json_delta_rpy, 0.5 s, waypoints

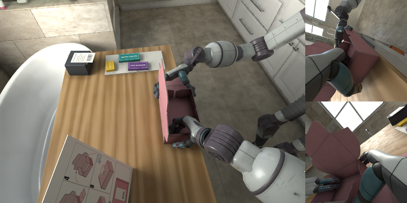R 732 -109 46, 11 95 -28, 99 -11 1, 119, tips 21 -24 145, 31 141 144, 7 141 146. L 775 96 29, 56 -4 -83, 9 100 1, 33, tips 21 -33 153, 30 -88 155, 6 -83 155. Base. Camera 897 404 723, -7 -59 -81, -99 14 -2

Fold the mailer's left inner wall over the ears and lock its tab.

{"right": {"position": {"x": -4.3, "y": -0.5, "z": -2.1}, "rotation": {"roll": 0.1, "pitch": 0.6, "yaw": -0.5}, "thumb": {"thumb_x": 0.1, "thumb_y": 18.0, "thumb_z": 5.4}, "index": {"index_x": -1.5, "index_y": -13.4, "index_z": 4.7}, "middle": {"middle_x": -0.4, "middle_y": -7.6, "middle_z": 2.4}}, "left": {"position": {"x": 4.5, "y": -0.7, "z": -0.8}, "rotation": {"roll": -0.8, "pitch": -1.0, "yaw": -1.3}, "thumb": {"thumb_x": 0.2, "thumb_y": -0.1, "thumb_z": 0.0}, "index": {"index_x": -0.1, "index_y": 1.1, "index_z": -1.1}, "middle": {"middle_x": 0.1, "middle_y": 1.2, "middle_z": -0.9}}, "base": {"forward": -0.2, "left": -0.1, "turn_left": 0.0}}
